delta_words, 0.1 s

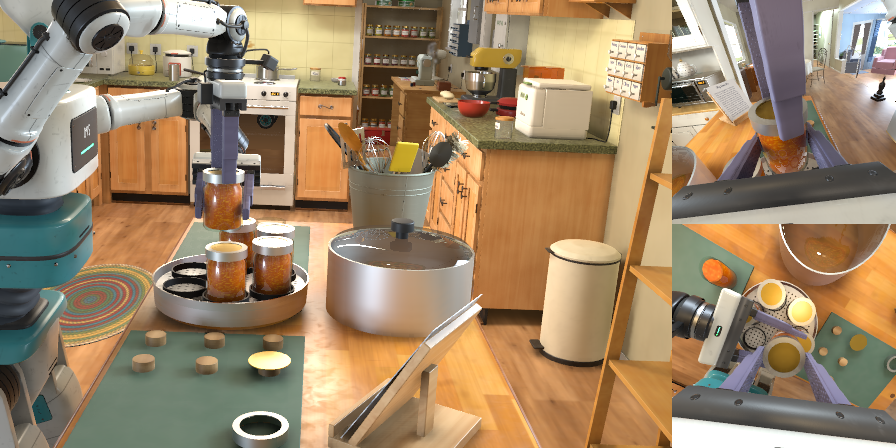R -188 295 1422, 0 100 0, 36 0 -93, 73. L -187 361 1401, 7 34 -94, -100 0 -8, 72. Camera 561, 1 26 97, 100 -5 0

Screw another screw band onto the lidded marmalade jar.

R down 1 cw 27 close 10 L up 1 tipaway 0 close 10
